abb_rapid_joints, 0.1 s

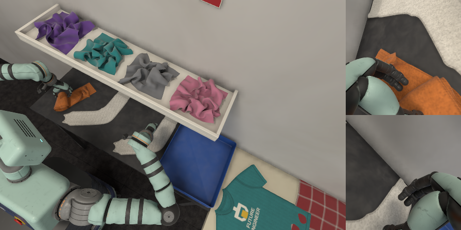R joints 54 84 -13 131 96 -101 88, 524 -280 901, 8 0 -100, 100 0 8, 43, tips 13 12 104, 18 67 105, 3 68 105. L joints 91 87 -58 120 124 -94 48, 486 244 871, -29 23 -93, -75 56 37, 43, tips 12 -12 104, 17 -68 105, 3 -68 105. Torso joints 99. Base. Camera 230 -444 1776, 45 12 -89, 46 -88 12
T_ROB_R: MoveAbsJ [54.2,84.1,-13.0,130.6,96.0,-100.9,88.1], vmax, fine, tool0;
T_ROB_R: g_MoveTo 42.9;
T_ROB_R: Set_thumb [13.0,11.9,104.1];
T_ROB_R: Set_index [17.8,67.2,105.3];
T_ROB_R: Set_middle [3.5,67.5,104.9];
T_ROB_L: MoveAbsJ [91.1,86.8,-57.6,120.2,124.4,-94.3,48.3], vmax, fine, tool0;
T_ROB_L: g_MoveTo 43.4;
T_ROB_L: Set_thumb [12.4,-11.7,104.2];
T_ROB_L: Set_index [17.5,-67.6,105.5];
T_ROB_L: Set_middle [3.3,-67.6,105.3];
Set_torso [98.8];
Set_base [0.0,0.0,0.0];

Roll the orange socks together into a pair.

T_ROB_R: MoveAbsJ [54.3,84.1,-13.1,130.7,96.0,-101.0,88.1], vmax, fine, tool0;
T_ROB_R: g_MoveTo 43.0;
T_ROB_R: Set_thumb [13.1,11.7,104.1];
T_ROB_R: Set_index [17.7,67.5,105.1];
T_ROB_L: MoveAbsJ [86.4,93.4,-53.1,124.9,119.9,-83.3,44.2], vmax, fine, tool0;
T_ROB_L: g_MoveTo 48.4;
T_ROB_L: Set_thumb [12.4,-7.0,104.2];
T_ROB_L: Set_index [17.5,-71.3,105.5];
T_ROB_L: Set_middle [3.3,-70.5,105.3];
Set_base [0.0,0.1,0.0];
